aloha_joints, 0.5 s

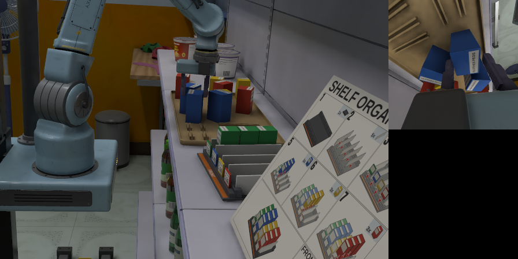R joints -58 16 -47 122 0 57 87, 423 119 88, 0 0 -100, -98 19 0, 50. Torso joints 541. Base. Camera 251 -1194 413, 11 94 -31, 99 -10 6
[-1.015, 0.276, -0.823, 2.121, 0.007, 0.992, 1.526, 0.70, 0.541, 0.000, 0.000, 0.000]

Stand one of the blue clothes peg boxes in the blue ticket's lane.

[-1.020, 0.279, -0.826, 2.117, -0.001, 0.995, 1.533, 0.59, 0.541, 0.000, 0.000, 0.000]
